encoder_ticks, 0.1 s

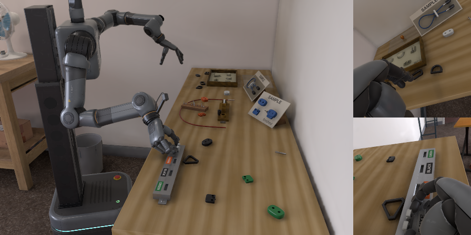R joints -15 12 24 116 -16 -71 115, 405 -597 24, 70 -18 -69, -40 -90 -18, 14, tips 17 24 108, 26 67 109, 6 44 68, -13 42 61. L joints 60 86 -54 120 -113 65 -125, 520 199 149, 0 0 -100, -100 0 0, 96, tips 17 13 122, 29 -106 123, 6 -107 125, -18 -107 121. Torso joints 593. Base. Camera 230 -1585 592, 16 90 -40, 98 -18 -2
1877,2189,2316,3369,1864,1236,3353,14,17,24,108,26,67,109,6,44,68,-13,42,61,2728,3029,1434,3411,759,2791,625,96,17,13,122,29,-106,123,6,-107,125,-18,-107,121,593,0,0,2048

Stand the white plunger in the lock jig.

1878,2189,2315,3366,1863,1237,3354,15,17,23,108,26,68,109,6,44,68,-13,42,60,2728,3028,1434,3410,759,2791,624,96,17,13,122,29,-106,123,6,-107,125,-18,-107,121,593,0,0,2048
